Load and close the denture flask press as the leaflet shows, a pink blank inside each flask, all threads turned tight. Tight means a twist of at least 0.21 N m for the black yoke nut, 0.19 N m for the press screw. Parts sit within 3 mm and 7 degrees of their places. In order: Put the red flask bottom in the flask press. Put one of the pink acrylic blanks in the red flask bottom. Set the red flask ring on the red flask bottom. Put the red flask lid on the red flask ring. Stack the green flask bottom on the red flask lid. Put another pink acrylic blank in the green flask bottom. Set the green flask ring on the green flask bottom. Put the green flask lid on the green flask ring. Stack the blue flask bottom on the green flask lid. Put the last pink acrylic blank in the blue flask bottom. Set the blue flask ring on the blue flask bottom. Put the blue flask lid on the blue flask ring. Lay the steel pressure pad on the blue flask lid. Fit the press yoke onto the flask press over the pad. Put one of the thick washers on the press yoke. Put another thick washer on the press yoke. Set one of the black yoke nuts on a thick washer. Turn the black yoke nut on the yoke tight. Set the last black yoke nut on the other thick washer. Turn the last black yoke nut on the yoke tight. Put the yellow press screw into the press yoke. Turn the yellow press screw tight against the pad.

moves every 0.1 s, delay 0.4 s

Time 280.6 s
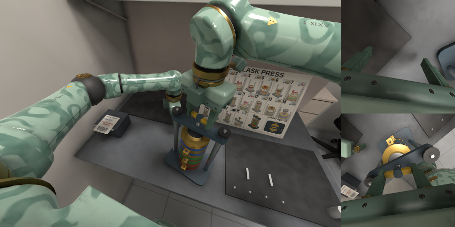C544 R515567312501600499550499414056e580522279 L500621362499600500518500402110e435555332

R499499498502554500500
R499499498502554500500
R499499498501541500500
R499499498501520500500
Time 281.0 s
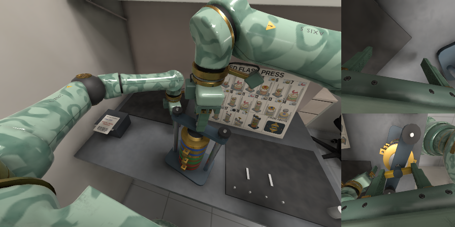C544 R515567311501600499475500403056e579527280 L500621362499600500519500402110e435555332

hold
hold
R499499498501500500511
hold
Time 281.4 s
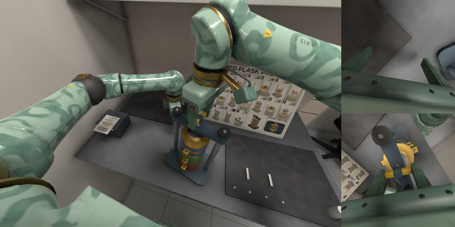C544 R515567312500600499426500432056e578531281 L500621362499600500519500402110e435556332

hold
R500499499
R500499500500496500500
R500500500499478500500
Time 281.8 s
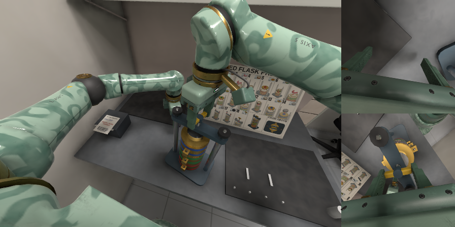C544 R515567312500600500426500433066e579531282 L500621362499600500518500402110e435556332

R500500499499458500500
R501500499499449500500
R501499499499447500500
R500499500500447500500
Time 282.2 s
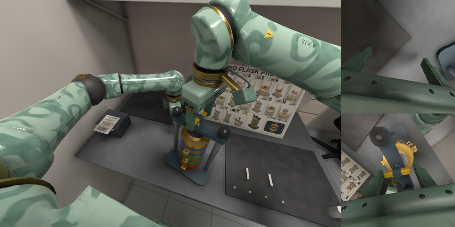C544 R515567311500600500435500424067e579530281 L500621362499600500519500402110e435556332

R499499500500447500500
R500499499499447500500
R500500499499447499500e500492498
R500500499499447500500
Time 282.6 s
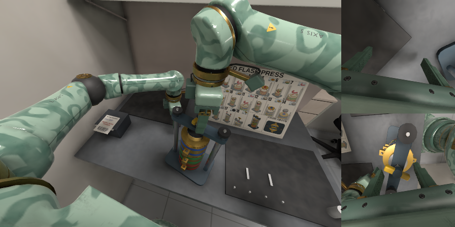C544 R515567312500600500507500400067e580524280 L500621362499600500518500402110e435556332

R500499499499447500500
R500499499500447500500
R500500499500447500500
R500499500499447500500
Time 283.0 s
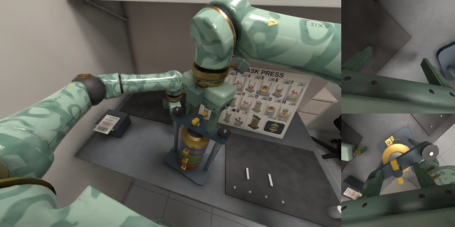C544 R515567311500600500575499434067e580520279 L500621362499600500518500402110e435556332

R500499500499447500500
R500499500499446500500
R500500499499450500500
R500499499500469500500
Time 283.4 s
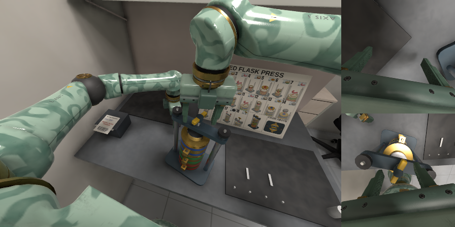C544 R515567311500600500600500506067e580516278 L500621362499600500518500402110e435556332

R500500499500489500500
R500500500500498500500
R500500500500500500482
R500499499
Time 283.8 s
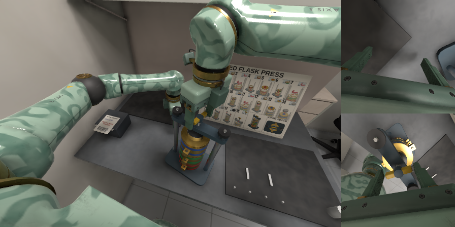C544 R515567311501600500575500566067e579513277 L500621362499600500519500402110e435556332

hold
hold
R499499498500504500500
R499499498500522500493e502508502
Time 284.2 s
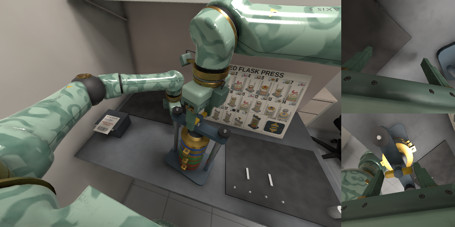C544 R515567312501600500574500568055e579513277 L500621362499600500518500402110e435556332

R499499498501541500500
R499499498501551500500
R499499499501554500500
R499499499501554500500
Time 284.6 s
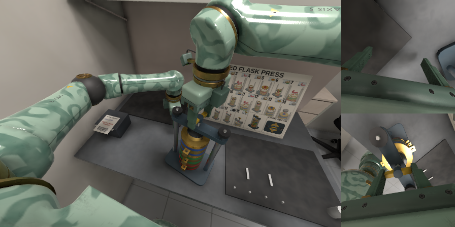C544 R515567312501600500582500558055e579514277 L500621362499600500518500402110e435556332

R499499499501554500500
R499499499501554500500
R499499499502554500500
R499499499502554500500
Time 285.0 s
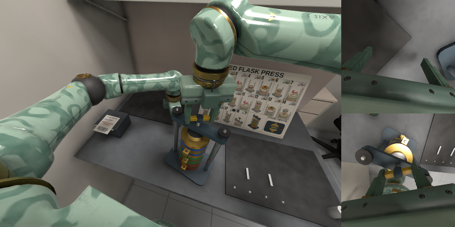C544 R515567312500600499599500485056e580517278 L500621362499600500519500402110e435556332

R499498498501554500500
R499498498501553500500e500514503
R499498498501553500500
R499498498502554501500
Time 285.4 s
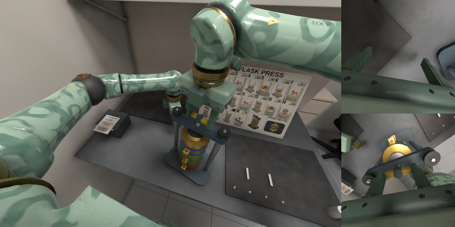C544 R515567312501600500559499419056e580521279 L500621362499600500519500402110e435556332

R499498498502553501500
R499498498502553500500
R499498498502550500500
R499498498501531500500
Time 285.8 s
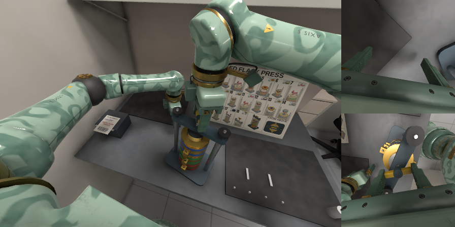C544 R515567312501600499484499401056e579526280 L500622362499600500519500402110e435556332

R499498498501512500500
hold
hold
R499498498501499500511
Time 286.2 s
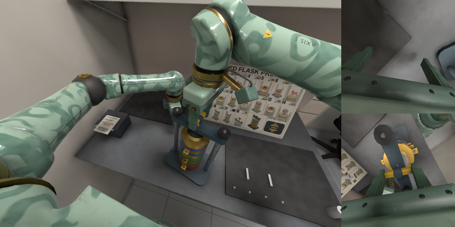C544 R515567312500600499427500431056e579530281 L500622362499600500518500402110e435556332

hold
hold
hold
R500500500500496500500
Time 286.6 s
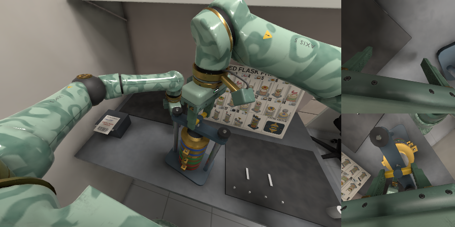C544 R515567312500600500426500433059e579531281 L500622362499600500519500402110e435556332

R500500500499478500500
R500500499499459499500
R500500499499449499500
R500499499499447500500
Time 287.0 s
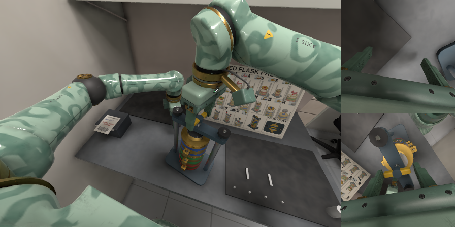C544 R515567312500600500428500431066e579530281 L500622362499600500519500402110e435556332

R500499500499447500500
R500499499499447500500e501492498
R500499499499447500500
R500500499499447500500
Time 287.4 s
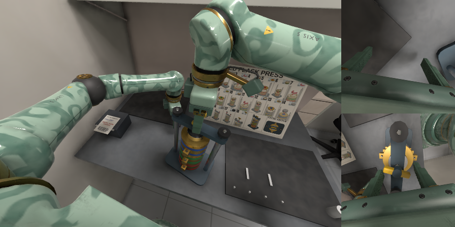C544 R515567312501600500487500401067e579525280 L500622362499600500519500402110e435556332

R500499500500447500500
R500499500499447500500
R500499500499447500500
R500500499499447500500
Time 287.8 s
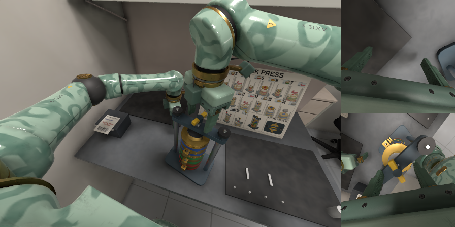C544 R515567311501600500561499421067e580521279 L500621362499600500518500402110e435556332

R501500499499447500500
R500499499499447500500
R500499500499447501500e502497498
R500499500499450501500
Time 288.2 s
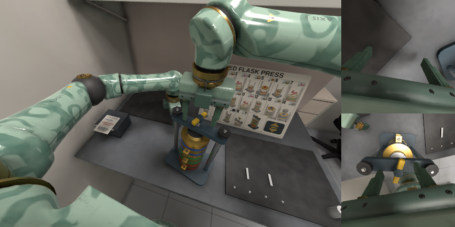C544 R515567312501600500599499487067e579517278 L500621362499600500519500402110e435556332

R500500500500468500500
hold
hold
R500499499500500500482
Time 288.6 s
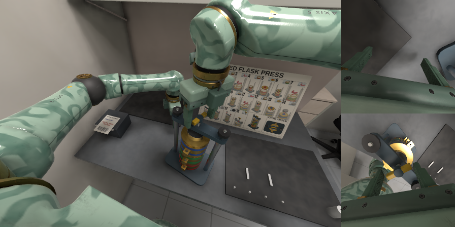C544 R515567312500600499580500559067e580514277 L500621362499600500518500402110e435556332

hold
hold
hold
R499499498500504500500
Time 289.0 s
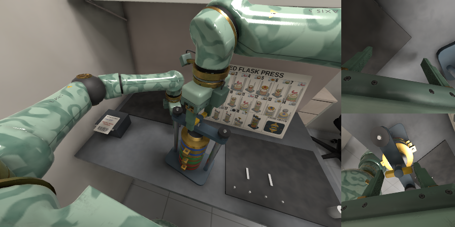C544 R515567312501600500574500568057e579514277 L500621362499600500518500402110e435556332

R499499498500522500493
R499499498500542500500
R499499498501552500500
R499499498501554500500
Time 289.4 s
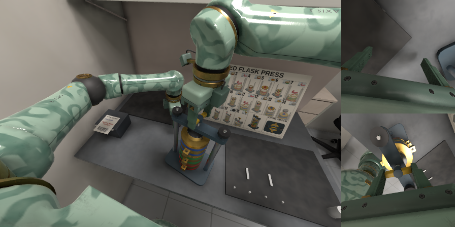C544 R515567312501600500575499566055e579514277 L500621362499600500519500402110e435556332

R499499498501554500500
R499499499501554500500e501510503
R499499499501554500500
R499499499501554500500
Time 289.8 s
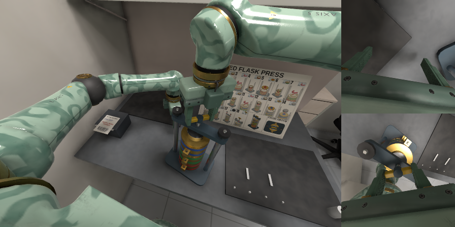C544 R515567312500600500600500504056e580516278 L500621362499600500519500402110e435556332

R499499498501553500500
R499499498501553500500
R499499498502554500500e500513503
R499499498502554500500
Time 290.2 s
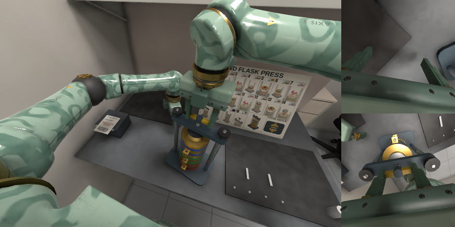C544 R515567312500600499573499432056e580520279 L500622362499600500519500402110e435556332

R499499498502553501500
R499499498502553501500
R499499498502554500500
R499499498501550500500
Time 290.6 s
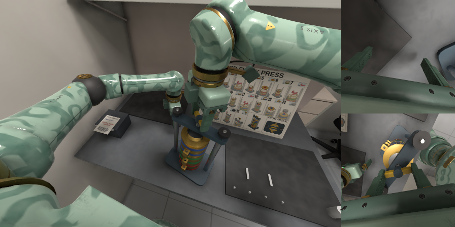C544 R515567312501600499504499400056e579525280 L500622362499600500518500402110e435556332

R499498498501531500500
R499498498501512500500
hold
hold
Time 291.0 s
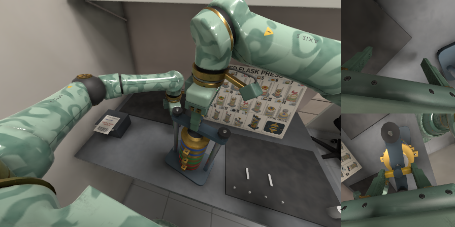C544 R515567312500600499434500425056e579529281 L500622362499600500519500402110e435556332

R499498498501500500511
hold
hold
hold
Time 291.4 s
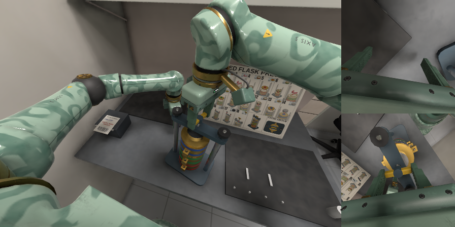C544 R515567312500600499426500433055e579530281 L500622362499600500519500402110e435556332

R500500500500496500500
R500500500499478500500
R500500499499459500500
R500499499500449500500
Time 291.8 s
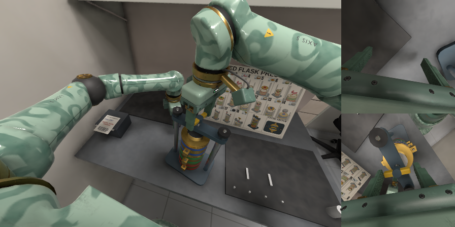C544 R515567312500600500426500433066e579530281 L500621362499600500519500402110e435556332

R500500499500447500500e501490498
R500499500499447499500
R500499500499447499500
R500499499499447500500
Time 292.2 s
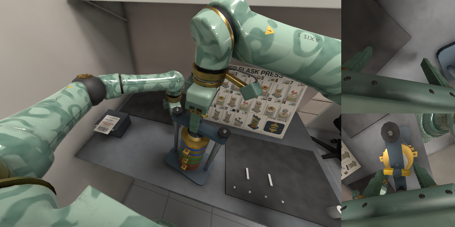C544 R515567312500600500468500405067e580526281 L500622362499600500518500402110e435556332

R500500499499447500500
R500500499499447500500e501494498
R500499500499447500500
R500499500499447500500
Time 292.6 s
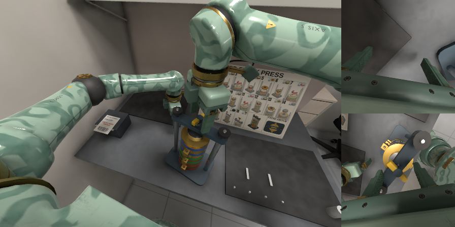C544 R515567312501600500544499410067e580521279 L500621362499600500518500402110e435556332

R500499499499447500500
R500500499499447500500
R500499499499447501500
R500499500499447501500
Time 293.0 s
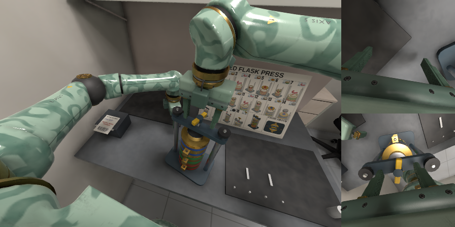C544 R515567312501600500595499468067e579518278 L500621362499600500518500402110e435556332

R500499500500450500500
R500500500500469500500
R500500499500489500500
hold
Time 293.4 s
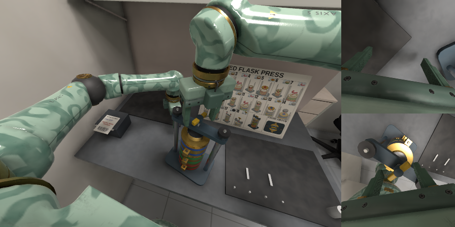C544 R515567311500600499590500544067e579514277 L500621362499600500519500402110e435556332

R500499499500500500482
R500499499
hold
hold
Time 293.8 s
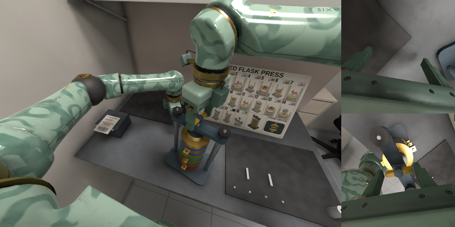C544 R515567312500600500574500567066e579513277 L500621362499600500519500402110e435556332

R499499499500504500493
R499499499500522500500
R499499499501541500500e501509503
R499499499501551500500
R499499499501553500500
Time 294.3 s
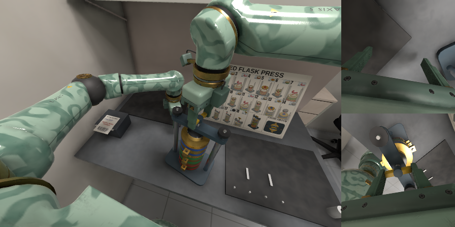C544 R515567312501600500575500567055e579513277 L500621362499600500518500402110e435556332

R499499499501554500500
R499499499502554500500
R499499499502553500500
R500499499501553500500
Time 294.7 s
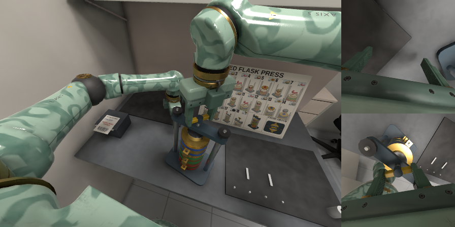C544 R515567312500600499599500513055e580516278 L500621362499600500519500402110e435556332

R500499499501553500500
R500499499501553500500
R500499499501553500500e500513503
R500499499502553500500
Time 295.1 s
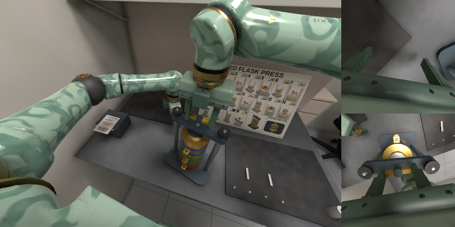C544 R515567312500600500579500439056e580519279 L500621362499600500519500402110e435556332

R500499498502553500500
R499499498502553501500
R499499498502553501500
R499499498502550500500
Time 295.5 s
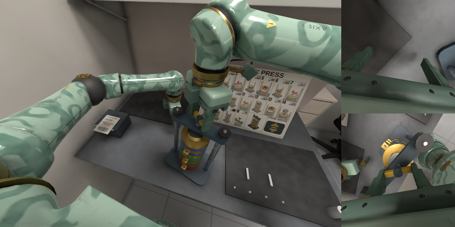C544 R515567312501600499513499401056e580524280 L500621362499600500519500402110e435556332

R499499498501532500500
hold
hold
hold
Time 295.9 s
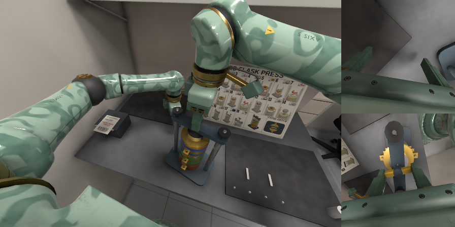C544 R515567312500600499440500420056e579529281 L500622362499600500519500402110e435556332

R499499498500499500511
hold
hold
hold
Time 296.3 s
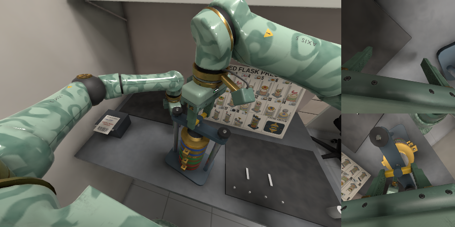C544 R515567312500600500425500433055e579530281 L500622362499600500519500402110e435556332

R501499500500488500500
R501499499500468500500
R500499499500453500500
R500500499500447499500e499491499
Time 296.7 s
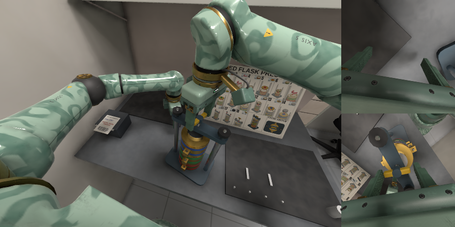C544 R515567312500600499426500433066e579530281 L500621362499600500519500402110e435556332

R500500500499446499500
R500500499499447500500
R500499499499447500500
R500499499499447500500
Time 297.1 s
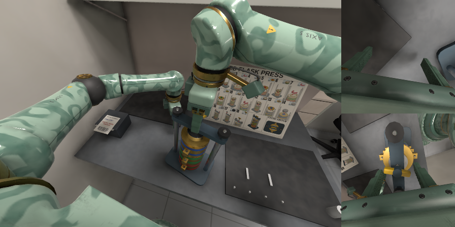C544 R515567312500600500477500403066e580526281 L500621362499600500519500402110e435556332

R500499500499447500500
R500500500499447500500
R500500500500447500500
R500499499500447500500
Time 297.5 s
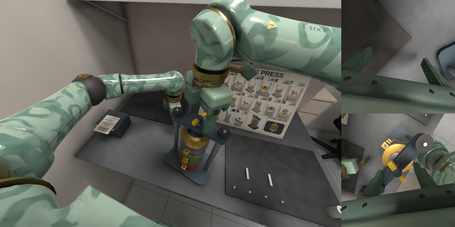C544 R515567312501600500552499415066e580521279 L500622362499600500519500402110e435556332

R500499499499447500500
R500499499499447500500e500494498
R500499500499447500500
R500499500499447500500
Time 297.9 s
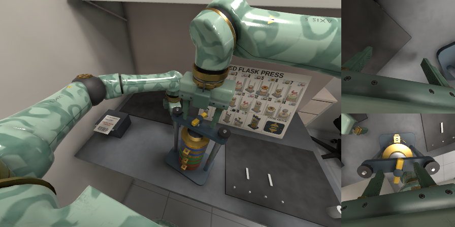C544 R515567312501600500597499477066e580517278 L500622362499600500518500402110e435556332

R500500499499458500500
R500500499500479500500
hold
hold
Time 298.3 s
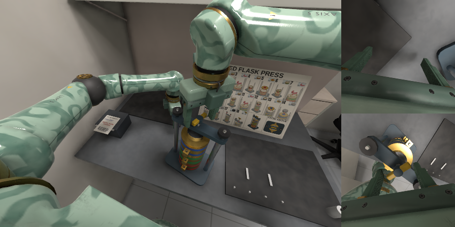C544 R515567312501600500585500552066e579514277 L500622362499600500519500402110e435556332

R500499499500501500482
hold
hold
hold
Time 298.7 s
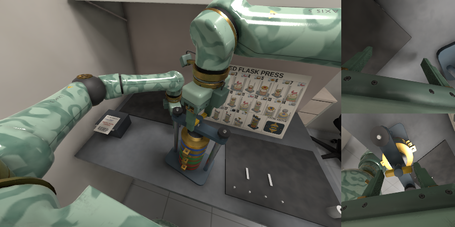C544 R515567312501600500574500567066e579513277 L500622362499600500518500402110e435556332

R499499499500511500493
R499499499500530500500
R499499499501545500500e501510503
R499499499501550500500
R499499499501550500500
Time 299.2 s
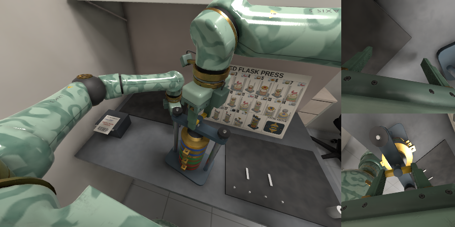C544 R515567312501600500575499566055e579513277 L500622362499600500518500402110e435556332

R499499499501550500500
R499499499502550500500
R500499499502550500500
R500499499501540500500
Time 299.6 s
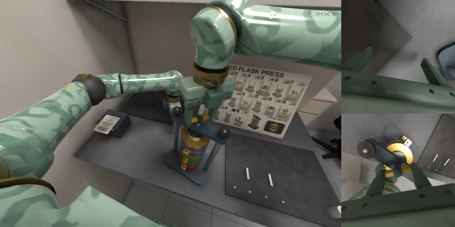C544 R515567311501600499600500507055e580516278 L500621362499600500518500402110e435555332

R500499499500521500500
hold
hold
R500499499500501500491
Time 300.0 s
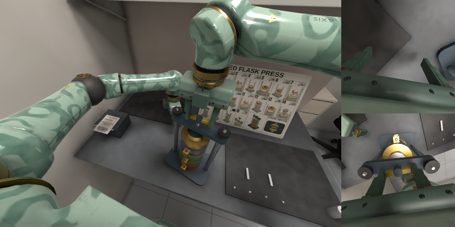C544 R515567311500600500581500441057e580519279 L500621362499600500518500402110e435556332

hold
R500499499500501500511
hold
hold
R500500500
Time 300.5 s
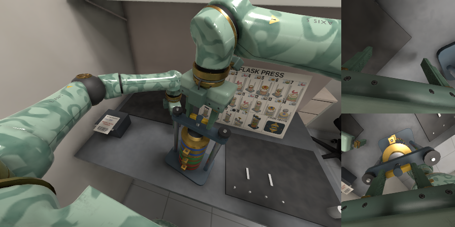C544 R515567311500600500574500433056e580519279 L500621362499600500519500402110e435556332

R500493500
R500480499
R502471493
R506470484
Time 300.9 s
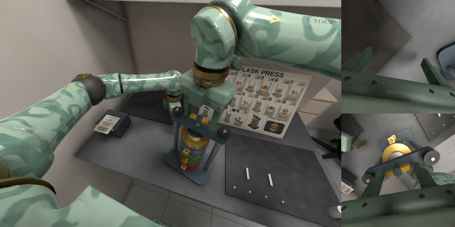C544 R515566311500600500574500432067e580519279 L500621362499600500518500402110e435556332

R512473474500500500540
R516476464500500500540
R519482457500500500526
R520490454
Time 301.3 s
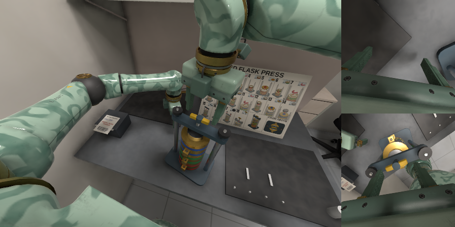C544 R516556308500600500574500432067e581513276 L500621362499600500518500402110e435556332

R518497458
R514501467e520509491
R509502478e513508495
R504501490
